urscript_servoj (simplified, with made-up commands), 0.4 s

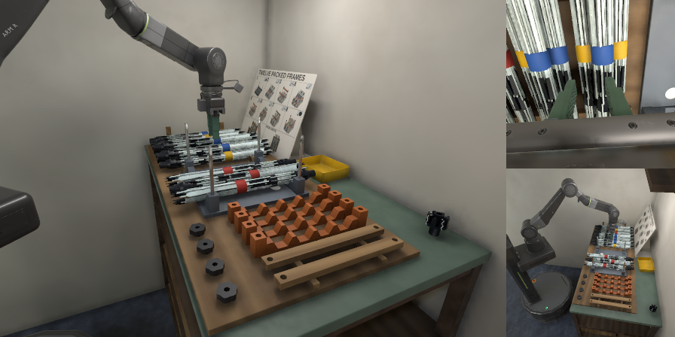R joints 20 59 57 0 64 24, 645 -284 103, 0 0 -100, -70 -71 0, 37. Torso joints 443. Base. Camera -151 -734 343, 87 34 -37, 37 -93 1
servoj([0.3509, 1.0276, 0.9914, 0.0011, 1.1196, 0.4229])
rq_move(170)
set_torso([0.443])
set_base([0.000, 0.000, 0.0000])

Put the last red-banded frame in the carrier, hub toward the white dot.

servoj([0.2117, 1.1174, 0.8009, 0.0008, 1.2204, 0.5618])
